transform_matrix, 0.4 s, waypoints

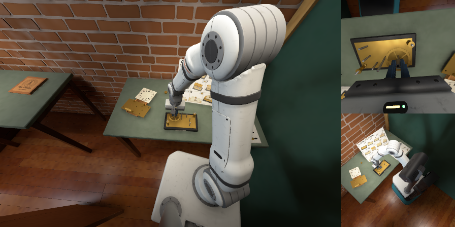R 391 253 91, -1 0 -100, -20 98 0, 12. Base. Camera -8 169 708, 53 15 -83, 27 -96 0
matrix: -0.980 -0.198 -0.012 0.391 -0.198 0.980 0.001 0.253 0.011 0.004 -1.000 0.091; gripper: 0.012
base: 0.000 0.000 0.000

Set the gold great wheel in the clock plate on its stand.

matrix: -0.980 -0.197 -0.007 0.391 -0.197 0.980 0.006 0.253 0.006 0.007 -1.000 0.061; gripper: 0.030
base: 0.001 0.000 0.000
